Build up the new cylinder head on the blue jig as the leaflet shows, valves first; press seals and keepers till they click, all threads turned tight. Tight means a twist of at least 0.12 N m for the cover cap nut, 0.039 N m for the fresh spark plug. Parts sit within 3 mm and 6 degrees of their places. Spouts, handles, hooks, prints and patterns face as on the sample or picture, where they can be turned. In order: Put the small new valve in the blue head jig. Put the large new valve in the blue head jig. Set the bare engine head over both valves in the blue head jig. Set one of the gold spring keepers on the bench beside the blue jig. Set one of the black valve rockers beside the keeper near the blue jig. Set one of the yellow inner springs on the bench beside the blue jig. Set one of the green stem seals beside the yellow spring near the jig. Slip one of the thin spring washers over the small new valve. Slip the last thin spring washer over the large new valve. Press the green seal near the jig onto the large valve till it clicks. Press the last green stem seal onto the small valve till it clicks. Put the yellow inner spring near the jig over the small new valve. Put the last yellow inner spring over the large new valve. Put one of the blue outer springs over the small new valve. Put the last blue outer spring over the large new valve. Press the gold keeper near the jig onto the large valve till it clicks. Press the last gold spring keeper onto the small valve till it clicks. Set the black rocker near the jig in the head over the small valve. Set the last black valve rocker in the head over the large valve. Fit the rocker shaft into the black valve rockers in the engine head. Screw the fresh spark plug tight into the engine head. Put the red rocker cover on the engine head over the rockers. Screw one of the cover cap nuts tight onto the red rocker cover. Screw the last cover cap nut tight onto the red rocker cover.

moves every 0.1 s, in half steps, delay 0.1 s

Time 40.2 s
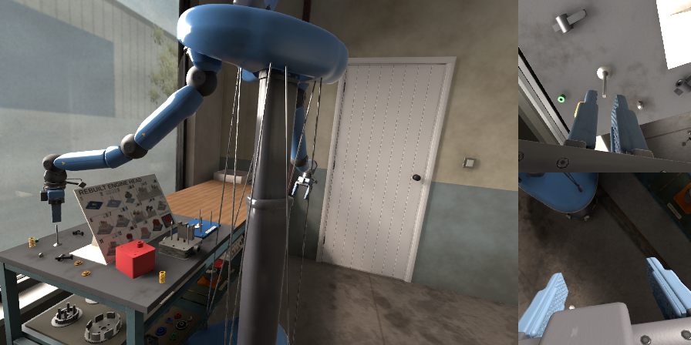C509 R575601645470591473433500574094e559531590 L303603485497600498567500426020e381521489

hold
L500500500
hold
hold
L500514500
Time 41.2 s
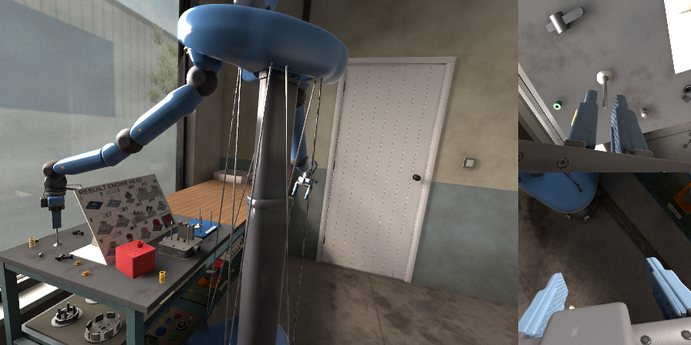C509 R575601645470591473433500574094e559531590 L303610485497600498567500426020e376516489

hold
hold
hold
L500500500500500500480
hold
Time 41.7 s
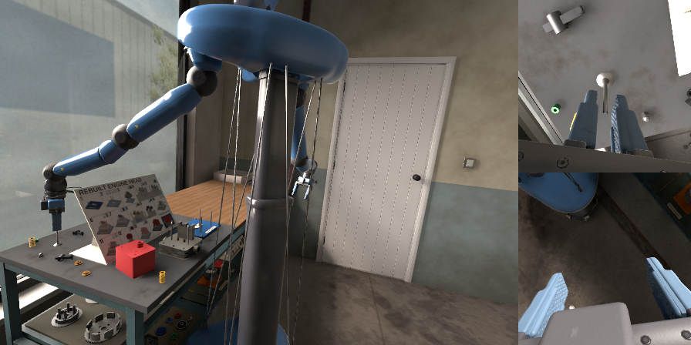C509 R575601645470591473433500574094e559531590 L303612485497600498567500426020e374513488

hold
hold
hold
hold
hold
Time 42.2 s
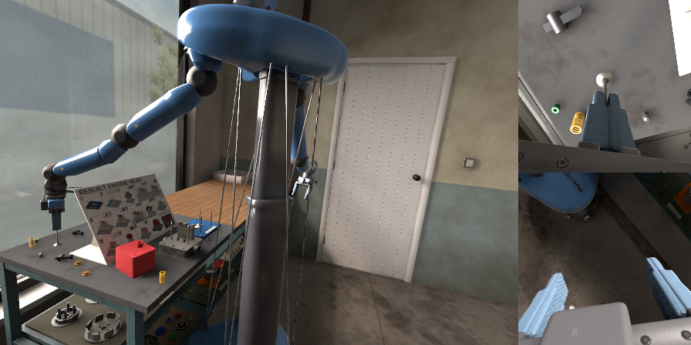C509 R575601645470591473433500574094e559531590 L303612485497600498567500426004e373512488

hold
L502484502
L503470508498500500500
L515464530498504498500
L529464554497508496500
L541470574495512495500
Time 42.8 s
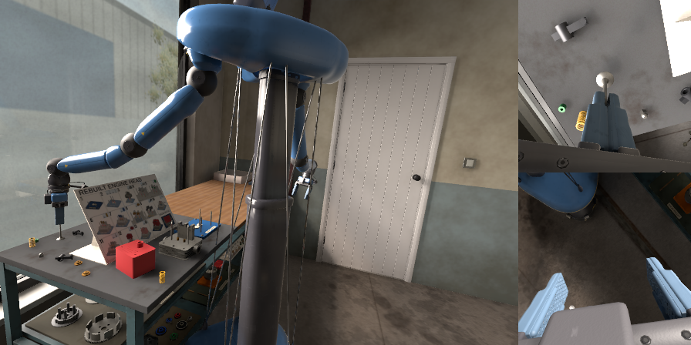C509 R575601645470591473433500574094e559531590 L305606489498600497565499424004e381521490

L545474588495514495500
L548480593495514495500
L548484593495514493500
L548488593495516493500
L548490591495516493500
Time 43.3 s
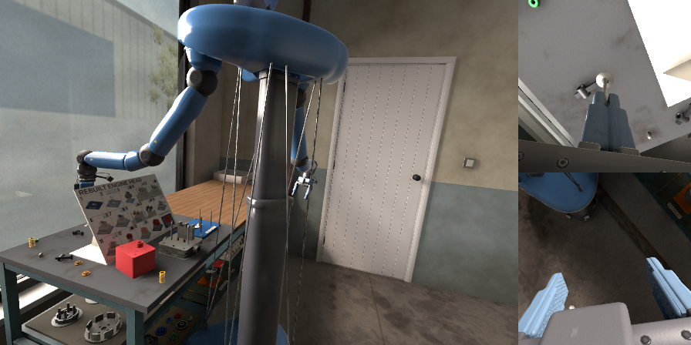C509 R575601645470591473433500574094e559531590 L317600513502600492555492417004e393530501

L549492591495514493500
L549492591495514495500
L552496593495516495500
L551498591495514493500
L553500589495514493500
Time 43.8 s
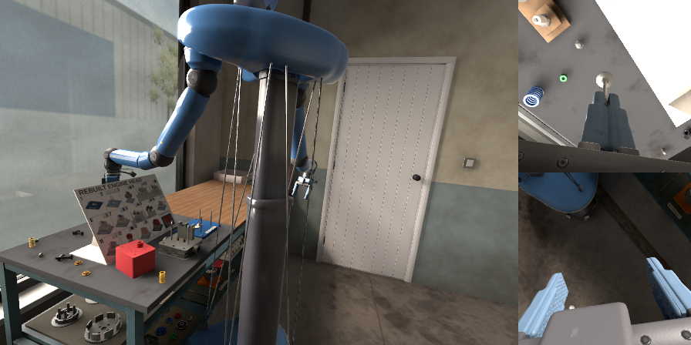C509 R575601645470591473433500574094e559531590 L331598539506599485541484410004e399532511

L555504588495516495500
L559506586495516495500
L562508583497516494500
L568510578497516494500
L575512571497518496500
